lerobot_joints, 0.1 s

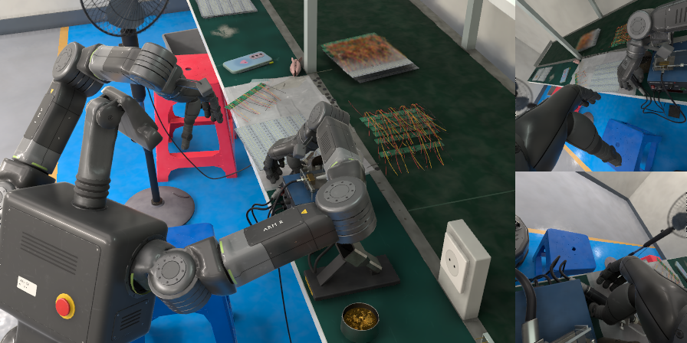R joints -39 135 69 85 140 -68 -61, 600 -173 19, 0 2 -100, -2 100 2, 36, tips 15 21 124, 21 72 125, 4 72 125, -12 72 122, -28 74 110. L joints 154 2 -66 94 -88 114 -88, 430 -75 231, 0 0 -100, -100 0 0, 96, tips 15 12 123, 21 -106 124, 4 -106 125, -13 -107 122, -28 -104 102. Torso joints 34. Camera -507 -830 999, 67 44 -59, 53 -85 -4
{"right_j1.pos": -38.7, "right_j2.pos": 134.6, "right_j3.pos": 69.4, "right_j4.pos": 85.1, "right_j5.pos": 139.9, "right_j6.pos": -68.4, "right_j7.pos": -61.2, "right_grip.pos": 37, "right_thumb_x.pos": 14.8, "right_thumb_y.pos": 21.5, "right_thumb_z.pos": 124.2, "right_index_x.pos": 20.8, "right_index_y.pos": 72.1, "right_index_z.pos": 125.2, "right_middle_x.pos": 4.0, "right_middle_y.pos": 72.3, "right_middle_z.pos": 125.3, "right_ring_x.pos": -12.3, "right_ring_y.pos": 72.5, "right_ring_z.pos": 121.6, "right_little_x.pos": -27.5, "right_little_y.pos": 74.3, "right_little_z.pos": 109.6, "left_j1.pos": 153.8, "left_j2.pos": 2.1, "left_j3.pos": -65.6, "left_j4.pos": 93.9, "left_j5.pos": -87.9, "left_j6.pos": 114.5, "left_j7.pos": -87.6, "left_grip.pos": 100, "left_thumb_x.pos": 15.0, "left_thumb_y.pos": 12.0, "left_thumb_z.pos": 123.1, "left_index_x.pos": 21.1, "left_index_y.pos": -105.6, "left_index_z.pos": 124.2, "left_middle_x.pos": 4.0, "left_middle_y.pos": -106.2, "left_middle_z.pos": 125.3, "left_ring_x.pos": -12.6, "left_ring_y.pos": -106.9, "left_ring_z.pos": 121.5, "left_little_x.pos": -28.2, "left_little_y.pos": -104.4, "left_little_z.pos": 102.2, "t1.pos": 34.4}

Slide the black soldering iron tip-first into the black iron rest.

{"right_j1.pos": -39.3, "right_j2.pos": 135.2, "right_j3.pos": 69.9, "right_j4.pos": 84.9, "right_j5.pos": 140.3, "right_j6.pos": -68.2, "right_j7.pos": -62.0, "right_grip.pos": 33, "right_thumb_x.pos": 15.3, "right_thumb_y.pos": 25.9, "right_thumb_z.pos": 123.7, "right_index_x.pos": 21.3, "right_index_y.pos": 70.6, "right_index_z.pos": 125.2, "right_middle_x.pos": 4.0, "right_middle_y.pos": 71.5, "right_middle_z.pos": 125.3, "right_ring_x.pos": -12.3, "right_ring_y.pos": 69.5, "right_ring_z.pos": 121.6, "right_little_x.pos": -27.5, "right_little_y.pos": 71.3, "right_little_z.pos": 109.6, "left_j1.pos": 153.8, "left_j2.pos": 2.1, "left_j3.pos": -65.6, "left_j4.pos": 94.0, "left_j5.pos": -87.9, "left_j6.pos": 114.4, "left_j7.pos": -87.6, "left_grip.pos": 100, "left_thumb_x.pos": 15.0, "left_thumb_y.pos": 12.0, "left_thumb_z.pos": 123.1, "left_index_x.pos": 21.1, "left_index_y.pos": -105.6, "left_index_z.pos": 124.2, "left_middle_x.pos": 4.0, "left_middle_y.pos": -106.2, "left_middle_z.pos": 125.3, "left_ring_x.pos": -12.6, "left_ring_y.pos": -106.9, "left_ring_z.pos": 121.5, "left_little_x.pos": -28.2, "left_little_y.pos": -104.4, "left_little_z.pos": 102.2, "t1.pos": 34.4}
